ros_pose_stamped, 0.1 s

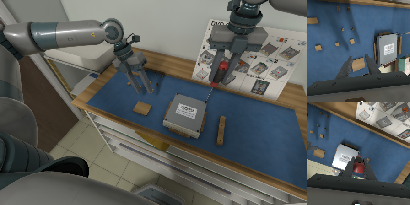R 559 -32 196, 2 -1 -100, 23 -97 1, 31. L 506 238 79, -1 -40 -92, -2 -92 40, 50. Camera 125 31 509, 59 25 -77, 39 -92 0
right_pose: {position: {x: 0.5593, y: -0.0320, z: 0.1963}, orientation: {x: 0.993, y: 0.115, z: 0.008, w: 0.004}}
right_gripper: {position: 0.0314}
left_pose: {position: {x: 0.5055, y: 0.2384, z: 0.0787}, orientation: {x: 0.979, y: -0.012, z: -0.002, w: 0.205}}
left_gripper: {position: 0.0502}

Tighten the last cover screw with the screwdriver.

right_pose: {position: {x: 0.5609, y: -0.0290, z: 0.1934}, orientation: {x: 0.973, y: -0.232, z: 0.007, w: 0.006}}
right_gripper: {position: 0.0227}
left_pose: {position: {x: 0.5060, y: 0.2384, z: 0.0788}, orientation: {x: 0.979, y: -0.012, z: -0.002, w: 0.205}}
